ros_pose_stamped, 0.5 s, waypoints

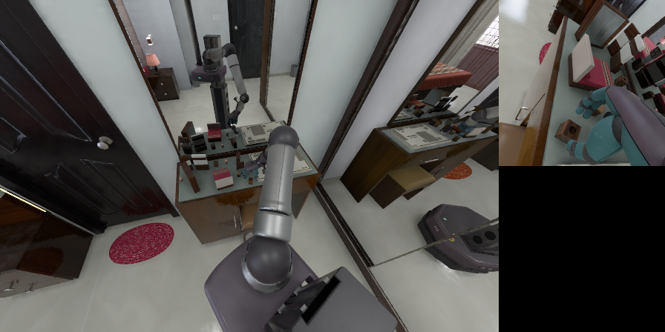R 516 -300 72, 0 0 -100, 69 72 0, 43, tips 15 18 124, 24 76 126, 7 76 126, -10 40 66, -21 39 60. Base. Head -38 48. Camera 5 103 912, 53 -41 -75, -61 -79 0
pose: {position: {x: 0.5163, y: -0.2999, z: 0.0717}, orientation: {x: -0.371, y: -0.928, z: 0.000, w: 0.001}}
gripper: {position: 0.0425}
thumb: {thumb_x: 0.0150, thumb_y: 0.0181, thumb_z: 0.1243}
index: {index_x: 0.0239, index_y: 0.0756, index_z: 0.1256}
middle: {middle_x: 0.0067, middle_y: 0.0757, middle_z: 0.1256}
ring: {ring_x: -0.0097, ring_y: 0.0401, ring_z: 0.0661}
little: {little_x: -0.0209, little_y: 0.0394, little_z: 0.0599}
base: {forward: 0.0000, left: 0.0000, turn_left: 0.000}
head: {pan: -0.657, tilt: 0.843}

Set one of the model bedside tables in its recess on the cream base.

pose: {position: {x: 0.5156, y: -0.3007, z: 0.0619}, orientation: {x: -0.370, y: -0.929, z: 0.001, w: 0.001}}
gripper: {position: 0.0451}
thumb: {thumb_x: 0.0151, thumb_y: 0.0170, thumb_z: 0.1243}
index: {index_x: 0.0239, index_y: 0.0766, index_z: 0.1256}
middle: {middle_x: 0.0067, middle_y: 0.0771, middle_z: 0.1256}
ring: {ring_x: -0.0098, ring_y: 0.0401, ring_z: 0.0658}
little: {little_x: -0.0209, little_y: 0.0394, little_z: 0.0597}
head: {pan: -0.655, tilt: 0.843}
